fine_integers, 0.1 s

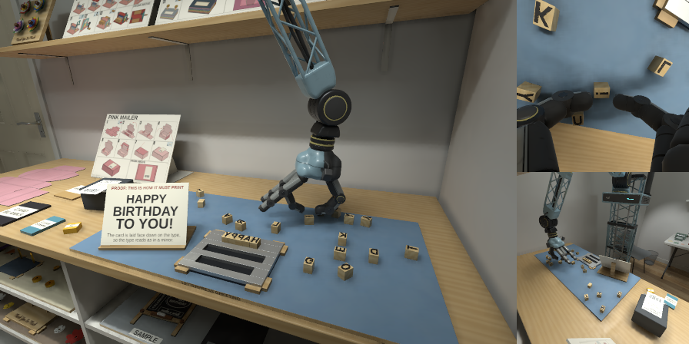R 668 -145 44, -3 13 -99, -18 97 14, 26, tips 0 -26 157, 30 125 157, 0 24 160, -30 122 159. Camera 16 -167 374, 92 23 -31, 23 -97 -3
66800,-14489,4413,2839,-31056,-2102,2636,0,-2588,15736,3034,12473,15680,0,2379,16046,-3034,12207,15938

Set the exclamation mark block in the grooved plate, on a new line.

66819,-14491,3096,2856,-31072,-2102,2379,0,-2388,15836,3034,12397,15764,0,2179,16046,-3034,12575,15577
